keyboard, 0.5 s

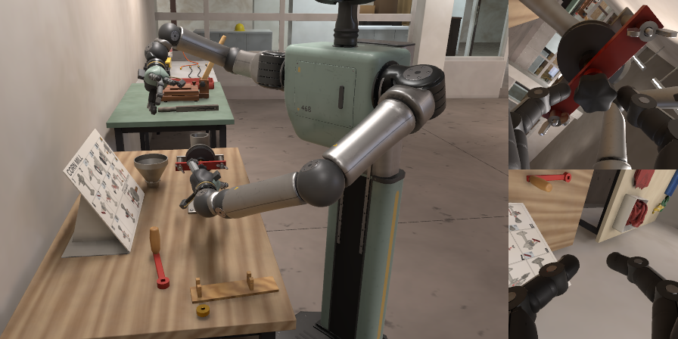R -298 304 1336, 12 56 -82, 45 -76 -46, 24, tips 0 -22 145, 23 100 131, 0 20 146, -23 101 131. L -158 497 1289, -17 -2 98, -61 -78 -12, 41, tips 0 31 145, 23 -88 141, 0 -28 146, -23 -90 139. Base. Camera 696, 0 36 93, 100 -1 0

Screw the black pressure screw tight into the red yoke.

L> a2 r1 i9 l62 index 0 -2 -2 ring 0 -6 -4
